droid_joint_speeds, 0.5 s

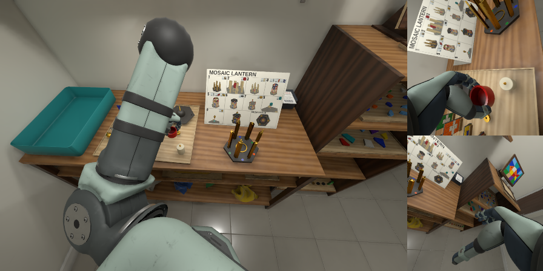R joints 169 53 58 123 79 -21 -24, 404 -252 422, 1 0 -100, 100 0 1, 81, tips 13 -10 103, 18 89 104, 3 90 105, -11 90 102. L joints 130 2 -51 120 -47 5 -37, 403 400 146, -21 15 -97, -96 15 23, 43, tips 13 -10 104, 20 -66 105, 5 -66 105, -9 -35 48. Torso joints 740. Base. Head 33 53. Camera 116 41 685, 51 33 -80, 55 -84 0

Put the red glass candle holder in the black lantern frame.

[0.00, -0.01, 0.00, -0.01, 0.00, -0.01, 0.00, 0.00, 0.000, 0.000, 0.000, 0.000, 0.000, 0.000, 0.000, 0.000, 0.000, 0.000, 0.000, 0.000, 0.40, -0.43, 0.60, -0.12, 0.38, -0.34, 0.54, 0.65, 0.000, 0.000, 0.000, 0.000, 0.000, 0.000, 0.000, 0.000, 0.000, 0.000, -0.002, -0.002, -0.003, 0.000, 0.000, 0.000, 0.00, 0.00]
